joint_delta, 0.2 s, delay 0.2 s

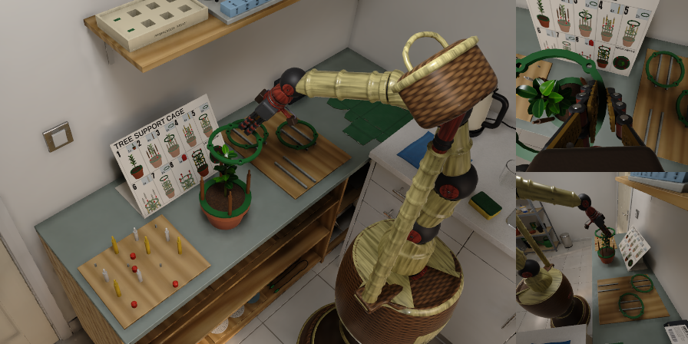R joints -28 -8 21 97 -1 39 0, 564 284 369, 45 23 -86, 48 -88 1, 13. Torso joints 175. Camera -411 935 1463, 54 -39 -75, -53 -85 6

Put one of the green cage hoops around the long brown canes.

R463521526507476445553488
